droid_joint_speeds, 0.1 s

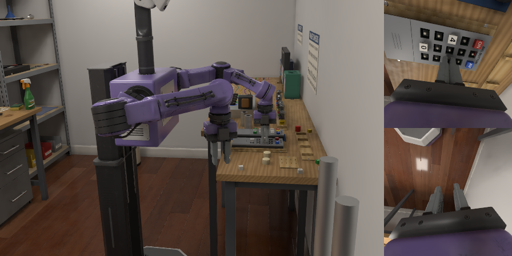R joints 152 80 38 131 66 112 -103, 370 -308 143, 0 0 -100, 92 38 0, 28. L joints 95 50 79 104 -59 -98 -4, 497 197 50, 1 0 -100, 100 2 1, 5. Torso joints 672. Base. Camera 523 -1441 589, -20 94 -29, 98 20 -3

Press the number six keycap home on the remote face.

[0.02, 0.12, -0.05, 0.09, -0.11, 0.02, 0.01, 0.70, -0.03, 0.05, 0.27, 0.11, 0.14, -0.31, 0.20, 0.92, 0.029, 0.000, 0.000, 0.00]
